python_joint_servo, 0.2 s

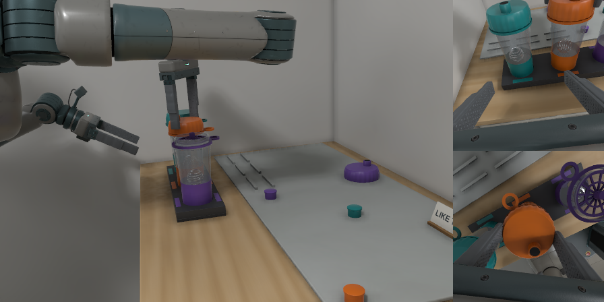R joints 79 56 -75 122 -92 99 162, 507 -289 206, 0 -1 -100, -99 11 0, 90. L joints 40 26 -65 124 30 -55 23, 528 -104 131, 43 -75 -50, -87 -50 0, 128. Torso joints 792. Base. Camera -540 -792 427, 90 34 -26, 33 -94 -7
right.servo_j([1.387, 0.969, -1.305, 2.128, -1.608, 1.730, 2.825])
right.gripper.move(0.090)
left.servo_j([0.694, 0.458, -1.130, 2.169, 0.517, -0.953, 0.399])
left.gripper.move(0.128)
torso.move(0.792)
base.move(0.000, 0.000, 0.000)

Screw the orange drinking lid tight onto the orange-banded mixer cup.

right.servo_j([1.383, 0.974, -1.302, 2.124, -1.601, 1.724, 2.777])
right.gripper.move(0.081)
left.servo_j([0.693, 0.458, -1.130, 2.173, 0.514, -0.957, 0.400])
base.move(0.000, 0.000, -0.001)
